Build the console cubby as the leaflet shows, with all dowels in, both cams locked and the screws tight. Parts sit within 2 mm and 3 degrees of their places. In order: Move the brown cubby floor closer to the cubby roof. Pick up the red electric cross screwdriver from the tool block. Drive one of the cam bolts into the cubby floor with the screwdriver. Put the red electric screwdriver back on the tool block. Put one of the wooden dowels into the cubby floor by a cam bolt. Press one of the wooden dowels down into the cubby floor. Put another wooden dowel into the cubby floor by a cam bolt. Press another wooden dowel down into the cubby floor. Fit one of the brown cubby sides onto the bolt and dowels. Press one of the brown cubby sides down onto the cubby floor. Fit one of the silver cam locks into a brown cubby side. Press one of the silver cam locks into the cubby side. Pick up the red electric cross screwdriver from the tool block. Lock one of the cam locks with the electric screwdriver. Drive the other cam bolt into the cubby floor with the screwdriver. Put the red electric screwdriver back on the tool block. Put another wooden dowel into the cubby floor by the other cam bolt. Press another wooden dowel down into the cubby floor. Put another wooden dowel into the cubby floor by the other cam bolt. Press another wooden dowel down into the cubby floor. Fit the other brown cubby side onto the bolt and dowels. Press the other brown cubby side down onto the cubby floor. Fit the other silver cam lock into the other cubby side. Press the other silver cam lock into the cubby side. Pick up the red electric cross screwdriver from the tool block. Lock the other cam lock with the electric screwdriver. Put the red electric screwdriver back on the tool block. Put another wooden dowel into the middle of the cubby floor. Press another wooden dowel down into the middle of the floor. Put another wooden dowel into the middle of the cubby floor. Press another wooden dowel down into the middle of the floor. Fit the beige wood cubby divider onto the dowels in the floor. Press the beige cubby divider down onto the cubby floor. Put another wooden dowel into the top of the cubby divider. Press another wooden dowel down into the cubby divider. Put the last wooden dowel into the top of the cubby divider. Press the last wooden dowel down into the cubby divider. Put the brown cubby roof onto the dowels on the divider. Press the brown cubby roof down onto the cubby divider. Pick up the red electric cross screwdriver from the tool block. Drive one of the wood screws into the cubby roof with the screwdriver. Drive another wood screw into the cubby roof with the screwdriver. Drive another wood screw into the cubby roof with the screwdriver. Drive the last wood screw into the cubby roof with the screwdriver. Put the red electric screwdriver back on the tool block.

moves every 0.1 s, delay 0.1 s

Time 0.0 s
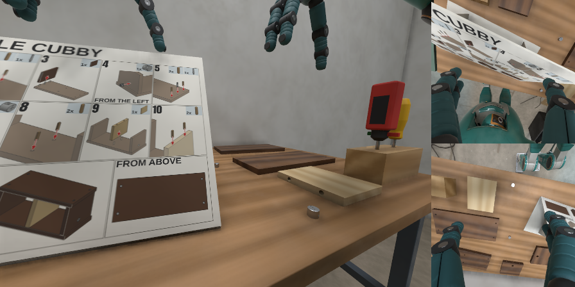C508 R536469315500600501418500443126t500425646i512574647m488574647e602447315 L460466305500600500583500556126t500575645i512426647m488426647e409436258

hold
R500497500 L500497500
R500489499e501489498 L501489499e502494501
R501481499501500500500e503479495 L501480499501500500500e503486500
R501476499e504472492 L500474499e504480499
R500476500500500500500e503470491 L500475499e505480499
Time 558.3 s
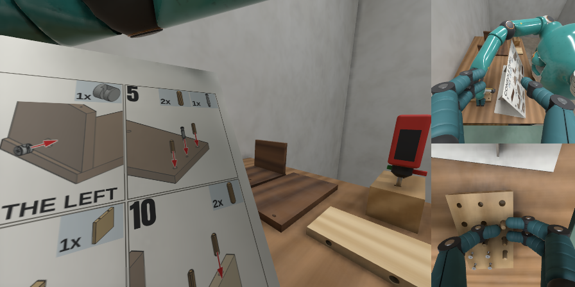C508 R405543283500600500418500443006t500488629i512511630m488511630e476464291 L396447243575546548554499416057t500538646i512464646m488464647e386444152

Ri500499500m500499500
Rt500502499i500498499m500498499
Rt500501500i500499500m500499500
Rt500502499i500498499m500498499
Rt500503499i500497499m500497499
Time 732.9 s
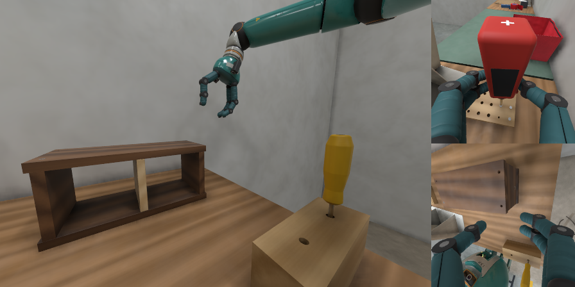C508 R498487357463591478576542549053t500464645i512535647m488535647e579440325 L331509262435548441432500573035t500526645i512474646m488474646e388448232

L502481499
L503480497
L504483495
L505490494
L504495496
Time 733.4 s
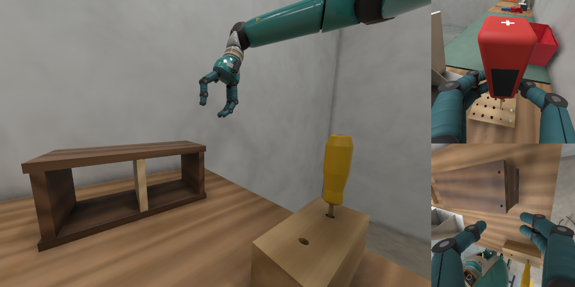C508 R498487357463591478576542549053t500464645i512535647m488535647e579440325 L332500261435548441432499574035t500526645i512474646m488474646e387443229

hold
hold
hold
R501500501 L499496504499501500500
R503500501 L497491510499503500500
R505500503 L499486523500506500500
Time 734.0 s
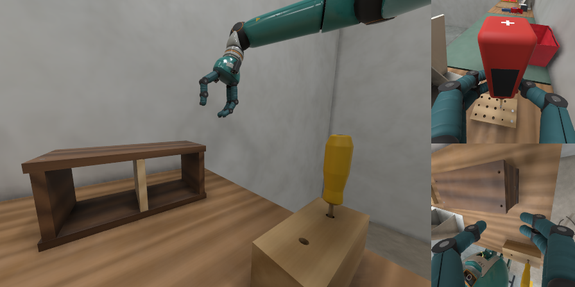C508 R498487357463591479576542549053t500464645i512535647m488535647e579440325 L332499261435547441433500574035t500526645i512474646m488474646e388442228

R507500505 L504482535500510500500
R509500506 L516480542500513500500
R512500507 L527480544501514500500
R514500509 L535481542500515501500e519485515
R516500511 L539482539500514501500e520485515
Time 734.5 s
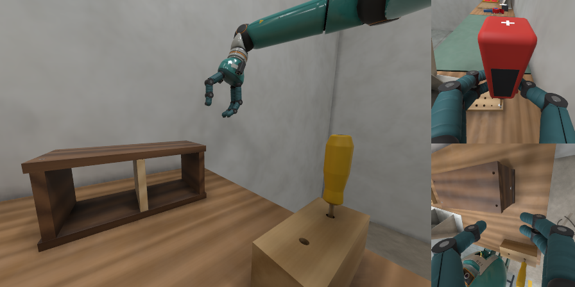C508 R502487359463591479576543549053t500464645i512535647m488535647e580440324 L338490279425548454448500585035t500526645i512474646m488474646e394439235

R518500512 L542483537500514500500e519486512
R519501513 L543485536500514500500e519488511
R518500512 L544484535500514500500e521487511
R516500511 L545484533500514500500
R514500509 L546485532500514500500
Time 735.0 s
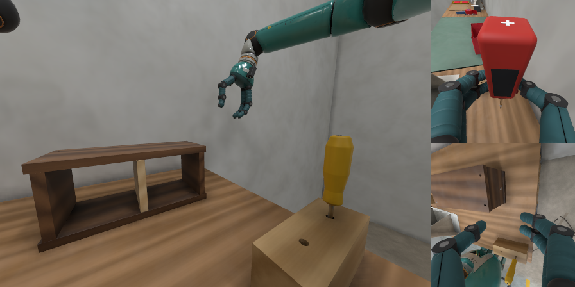C508 R512487366463590479576543549053t500464645i512535647m488535647e583442324 L361481300415547476473500596035t500526645i512474646m488474646e405432243

R512500508 L546487531500514500500
R510499507 L542488528500513500500
R507500505 L537489524500511500500
R505500503 L526492517500508500500
R503500502 L516495510500505500500
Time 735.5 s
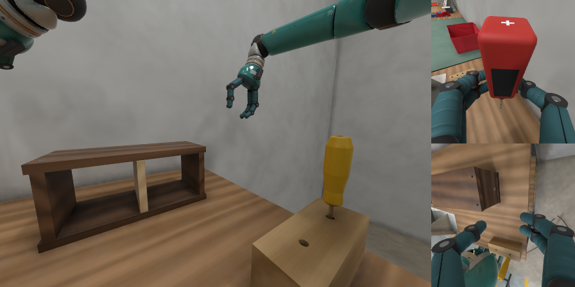C508 R518487370463590479576543549053t500464645i512535647m488535647e584443324 L384475317412547498497500600035t500526645i512474646m488474646e416427248

L507497504
L502498501
L500499500
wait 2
Lt500466485i500530487m500531487
R501499499
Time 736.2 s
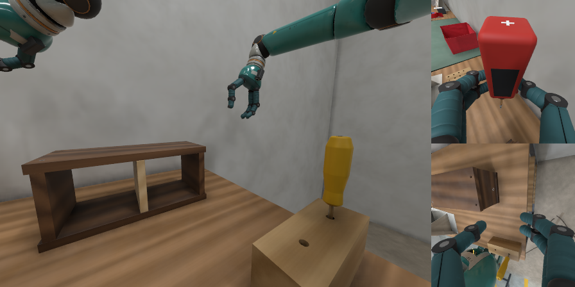C508 R519487371463591479576542549053t500464645i512535647m488535647e584443324 L389473320412547501502500600035t500526645i512474646m488474646e418427249

hold
hold
hold
B501498500
B505492500
B510484500
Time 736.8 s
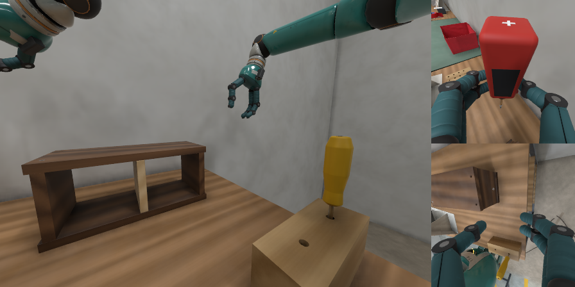C508 R519487370463591479576542549053t500464645i512535647m488535647e584443324 L388473320412547501502500600035t500526645i512474646m488474646e418427249

B514476500
R501502503 L502500503500500500500 B517471500
B518471501
B517473501
B514477500
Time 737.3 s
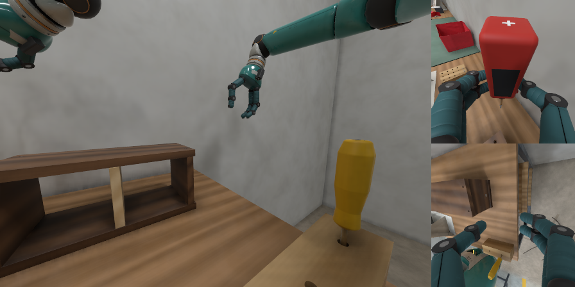C508 R519487371463590479576543549054t500464645i512535647m488535647e584443323 L389473320412547502502500600035t500526645i512474646m488474646e418427249

B510484500
B505493500
hold
hold
hold
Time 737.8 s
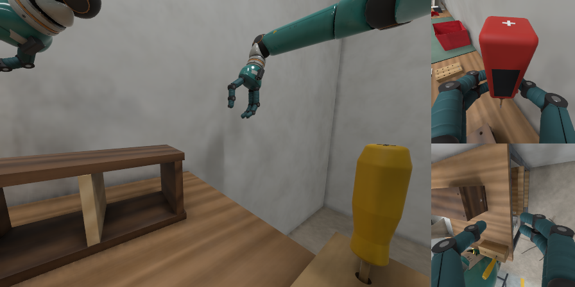C508 R519487371463590478576543549054t500464645i512535647m488535647e584443323 L389473320412547501502500600035t500526645i512474646m488474646e418427249

hold
hold
hold
hold
L506498503500502500500
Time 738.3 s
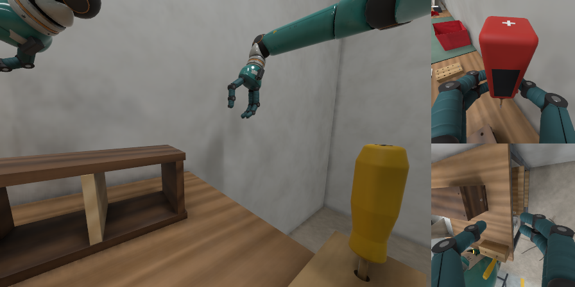C508 R519487371463591479576542549054t500464645i512535647m488535647e584443323 L389473320412548502502500600035t500526645i512474646m488474646e418427249

L515496509500504500500
L527492516500508500500
L538489522500511500500
L546487526500513500500
L551487529500514500500
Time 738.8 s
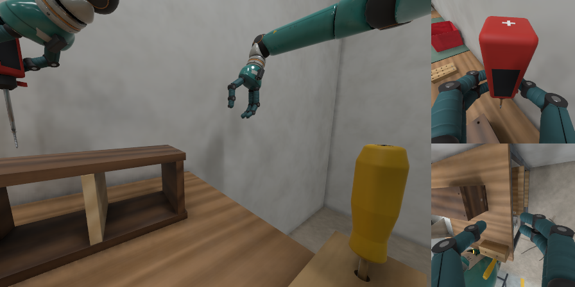C508 R519487371463591479576542549054t500464645i512535647m488535647e584443323 L399471326413548511513500599035t500526645i512474646m488474646e424426251

L552487528501515500500
L553487527501516500500
L554487525500515501500
L555488524500515501500
L556490522500516500500
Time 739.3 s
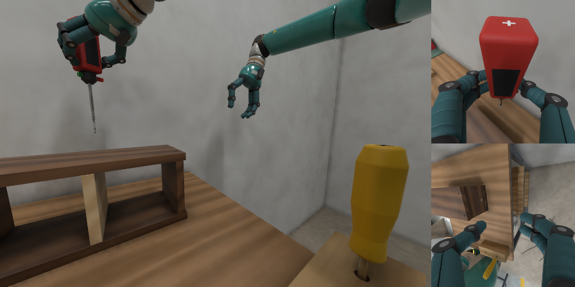C508 R519487371463591479576542549054t500464645i512535647m488535647e584443323 L428464342419547535540500592035t500527645i512474646m488474646e439425256

L557491517501516500500
L557494508501515500500
L555498500500514500500
L541506492500512500500
L525514487500508500500e499491494
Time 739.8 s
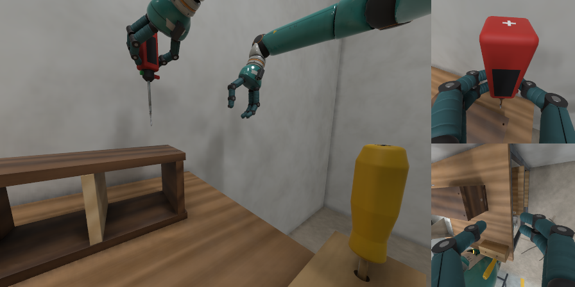C508 R519487371463591479576542549054t500464645i512535647m488535647e584443323 L460461349432547556564500577035t500527645i512474645m488474646e453425258

L510516491501504500500
L502515497
L500510500
hold
hold
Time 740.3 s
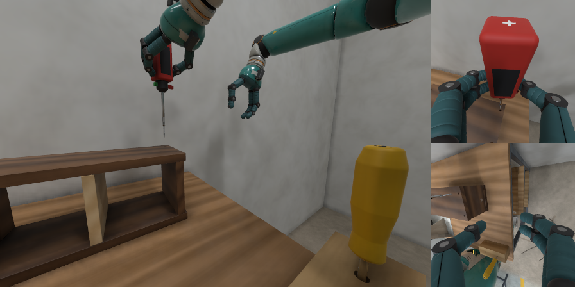C508 R519487371463591479576542549054t500464645i512535647m488535647e584443323 L467468346437547562570499572035t500527645i512474645m488474646e452424257

hold
L499503499499500499500
L499506499
L500508499
L500508499
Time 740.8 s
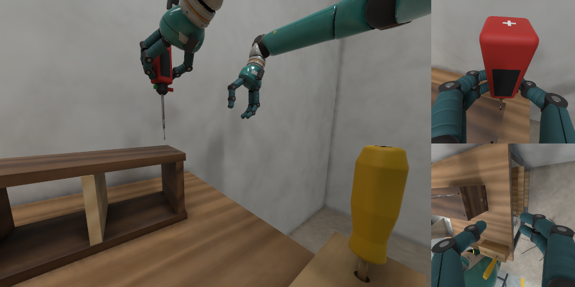C508 R519487370463591479576542549054t500464645i512535647m488535647e584443323 L466470345437548561570499572035t500527645i512474645m488474646e452424257

L500507499
L500505500
hold
L500500500
hold
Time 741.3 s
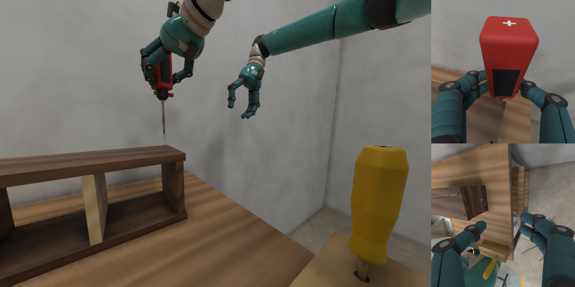C508 R519487370463591479576542549054t500464645i512535647m488535647e584443323 L466473345437548561570500572035t500527645i512474645m488474646e452426258

L500499499
hold
L500500500
L501502501
L501503501
L500503500
L500503499
L500504499
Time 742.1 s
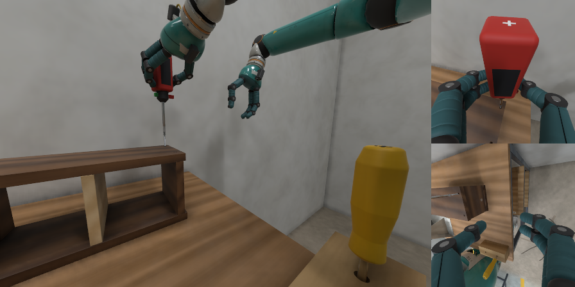C508 R519487370463591479576542549054t500464645i512535647m488535647e584443323 L466475345437548561570499572035t500527645i512474645m488474646e452426258

L500504500
L500504500t500466485m500531486
hold
hold
hold
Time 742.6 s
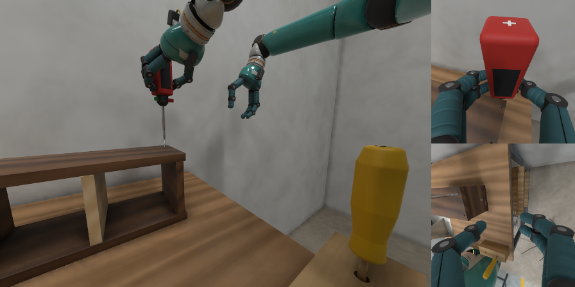C508 R519487370463591479576542549054t500464645i512535647m488535647e584443323 L466477345437548561570499572035t500527645i512475645m488475645e452427259

L501501500
L501504500
L500506500
L500506499
L500504499
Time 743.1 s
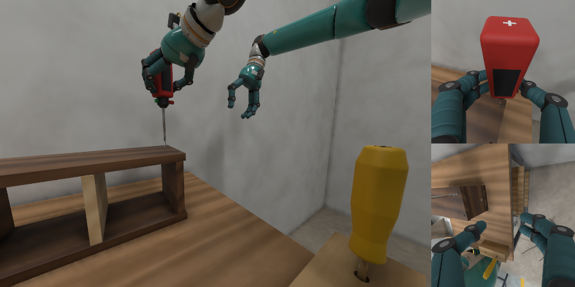C508 R519487370463591479576542549054t500464645i512535647m488535647e584443323 L466478345437548561570499572035t500527645i512475645m488475645e452428259

L500504499
L500505500
L501506500
hold
L500507500
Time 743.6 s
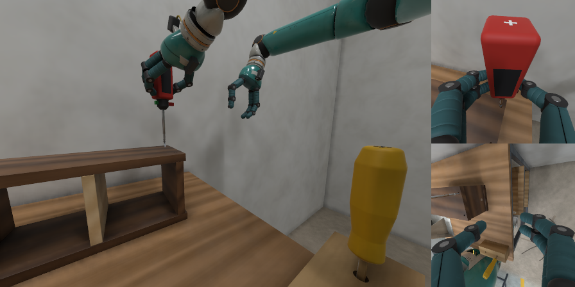C508 R519487370463591479576542549054t500464645i512535647m488535647e584443324 L466479345437547562569499572035t500527645i512475645m488475645e452428260

hold
L500508500
hold
L500509500
hold
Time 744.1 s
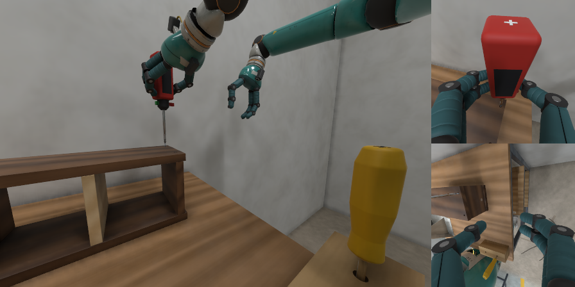C508 R519487370463591479576542549054t500464645i512535647m488535647e584443324 L466480345437547562569498572035t500527645i512475645m488475645e452429260

L500509500
L500510501
hold
L500510500
L500511500
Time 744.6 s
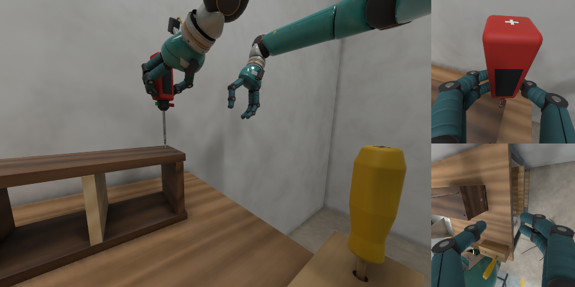C508 R519487370463591479576542549054t500464645i512535647m488535647e584443324 L466480346437547562569498572035t500528645i512475645m488476645e452429260

hold
L500511500
L500512500
hold
L500512500t500461480i500526491m500526491
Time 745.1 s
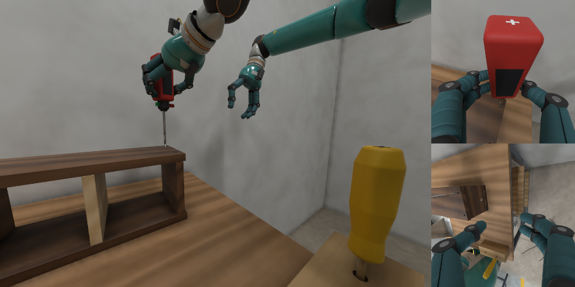C508 R519487370463591479576542549054t500464645i512535647m488535647e584443324 L466480346437546562569498572035t500528646i512476644m488476644e452429260

hold
L500513500
hold
L500513501
L500513501
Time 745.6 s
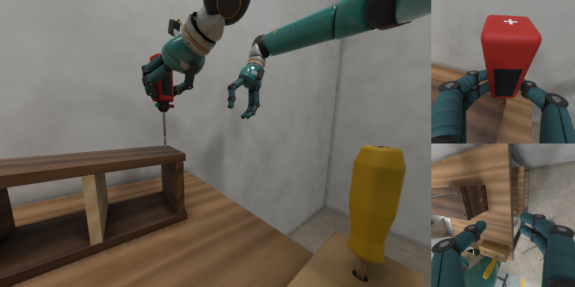C508 R519487370463591479576542549054t500464645i512535647m488535647e584443324 L466481345436546562569498572035t500527645i512475645m488475645e452429261

L500514501
hold
L500514500
L499514500
L499515501
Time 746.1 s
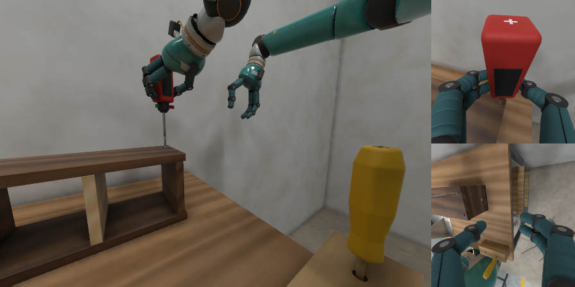C508 R519487370463591479576542549054t500464645i512535647m488535647e584443324 L466481346436546562569498573035t500527645i512475645m488475645e452430261

L500515501
hold
hold
hold
hold
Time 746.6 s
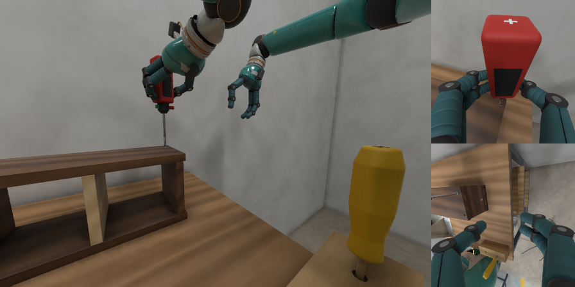C508 R519487370463591479576542549054t500464645i512535647m488535647e584443324 L466482346436546562569498573035t500527645i512475645m488475645e452430261

hold
hold
hold
hold
hold
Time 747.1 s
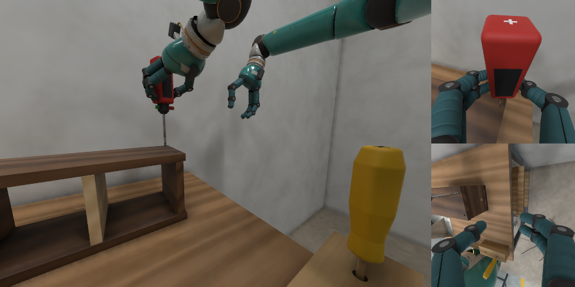C508 R519487370463591479576542549054t500464645i512535647m488535647e584443324 L466482346436546562569498573035t500527645i512475645m488475645e452430261

hold
hold
hold
hold
L500512500
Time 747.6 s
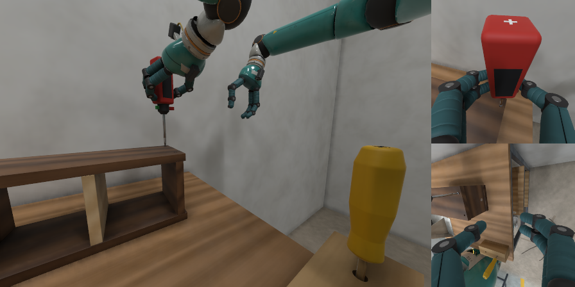C508 R519487370463591479576542549054t500464645i512535647m488535647e584443324 L466482346436546561569498573035t500527645i512475645m488475645e452430261

L500513500
hold
L500514501
hold
L500515501
